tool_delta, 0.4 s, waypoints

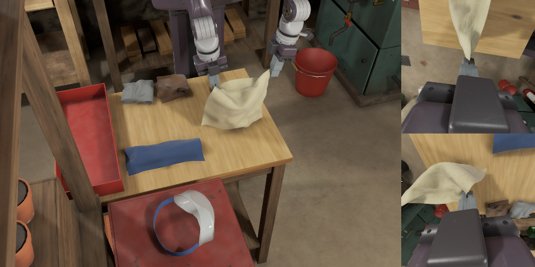R 21 889 1030, 13 99 3, -96 14 -24, 3. L 217 875 1072, -20 98 -6, -24 1 97, 2. Base. Camera 1874, -2 74 68, 100 3 0

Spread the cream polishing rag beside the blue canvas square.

R475503530504498498498 L496532530503496500498 B500500500
